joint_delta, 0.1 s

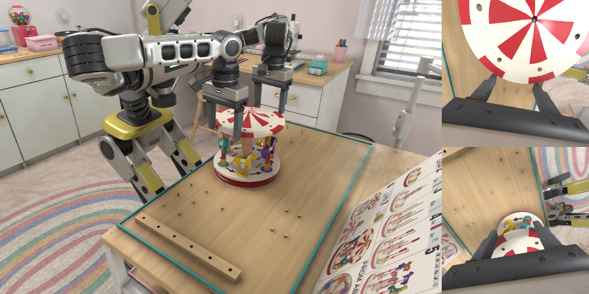R joints 121 41 -106 106 -67 89 160, 409 -159 185, 0 -1 -100, -99 14 0, 77. L joints 109 21 -93 90 108 -94 -28, 436 48 185, 0 1 -100, -99 13 1, 76. Torso joints 222. Base. Camera 793 -739 527, -49 72 -50, 83 56 0

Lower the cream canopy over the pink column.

R487503496510489481504499 L487502497510490516503499 B500500500
